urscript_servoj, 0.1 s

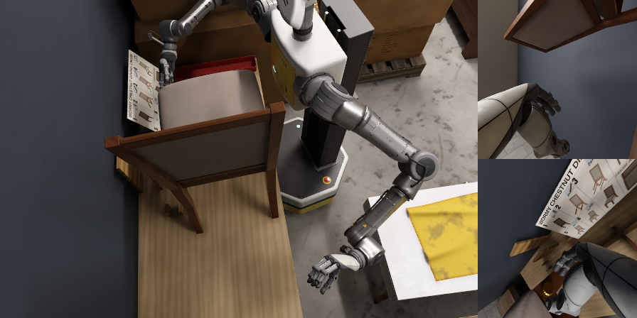R joints 12 69 -13 127 91 -50 130, 559 -244 396, 22 97 -3, 36 -11 -92, 50, tips 13 18 134, 26 84 135, 7 84 135, -11 43 71. L joints -49 47 22 102 41 45 -19, 309 729 368, 87 48 -13, -37 43 -82, 57, tips 13 -14 134, 25 -87 135, 6 -88 135, -11 -89 131. Torso joints 684. Base. Camera 480 801 1598, -7 -43 -90, -93 35 -10
servoj([0.2174, 1.2004, -0.2341, 2.2228, 1.5882, -0.8690, 2.2758]) # right
rq_move(132) # right
set_thumb([0.013, 0.018, 0.134]) # right
set_index([0.026, 0.084, 0.135]) # right
set_middle([0.007, 0.084, 0.135]) # right
set_ring([-0.011, 0.043, 0.071]) # right
servoj([-0.8470, 0.8140, 0.3837, 1.7888, 0.7190, 0.7931, -0.3400]) # left
rq_move(115) # left
set_thumb([0.013, -0.014, 0.134]) # left
set_index([0.025, -0.087, 0.135]) # left
set_middle([0.006, -0.088, 0.135]) # left
set_ring([-0.011, -0.089, 0.131]) # left
set_torso([0.684])
set_base([0.000, 0.000, 0.0000])

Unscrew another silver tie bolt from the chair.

servoj([0.4112, 1.2108, -0.2995, 2.0366, 1.9735, -1.1582, 2.4495]) # right
rq_move(131) # right
set_thumb([0.013, 0.017, 0.134]) # right
set_ring([-0.011, 0.043, 0.072]) # right
rq_move(116) # left
set_index([0.025, -0.088, 0.135]) # left
set_middle([0.006, -0.087, 0.135]) # left
set_ring([-0.011, -0.088, 0.131]) # left
set_base([0.000, 0.000, 0.0004])
